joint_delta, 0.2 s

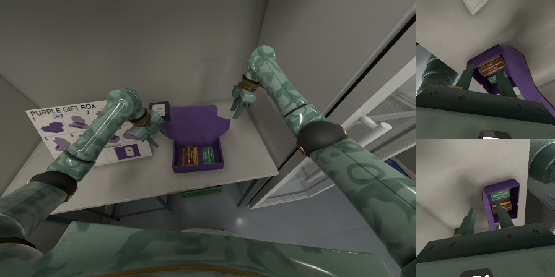R joints 68 3 -38 53 99 -130 -19, 572 -66 1097, -6 25 -97, -99 -15 2, 44. L joints 33 36 -26 105 102 -129 -39, 449 241 1030, 9 -22 -97, 85 -49 19, 50. Torso joints 463. Base. Head 5 52. Camera 106 7 1493, 62 6 -78, 9 -100 0

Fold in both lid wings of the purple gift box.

R527476499437489503447500 L536521524416573528563497 B500500500 E501500
